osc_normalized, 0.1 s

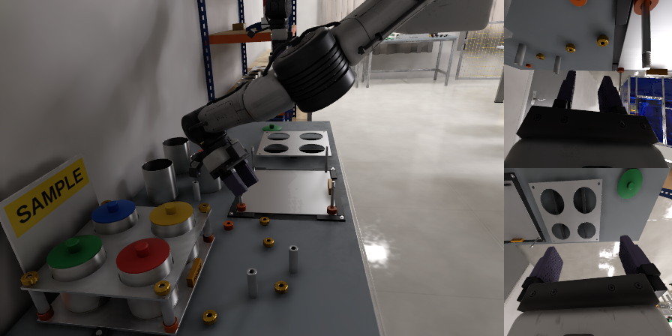R 332 -338 325, 0 0 -100, 0 -100 0, 94. L 459 239 116, -53 31 -79, -52 -86 1, 39. Base. Camera 421 908 471, 3 -91 -42, -100 0 -5

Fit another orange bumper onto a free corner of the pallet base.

[0.000, 0.000, 0.000, 0.000, 0.000, 0.000, -1.00, 0.066, 0.012, -0.090, 0.001, -0.002, -0.147, 0.17, 0.000, 0.000, 0.000]
